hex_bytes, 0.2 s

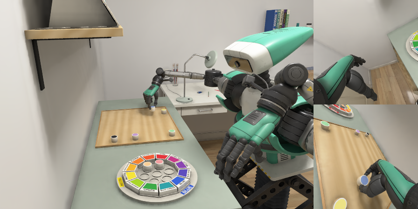R -40 502 1466, 0 100 0, -67 0 -74, 16, tips 15 23 124, 15 66 125, 7 44 67, -10 40 59, -21 40 54. L 184 315 496, 0 100 0, 91 0 42, 96, tips 15 12 123, 21 -106 124, 4 -106 125, -13 -107 122, -28 -104 102. Base. Camera 570, -1 32 95, 100 2 0

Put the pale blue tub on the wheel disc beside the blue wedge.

96B94F74F800800800FB27F580480C8008008008018017E88008008007FC80A7F1800800800800800800000800800800800800800800800800800800800800800800800800800
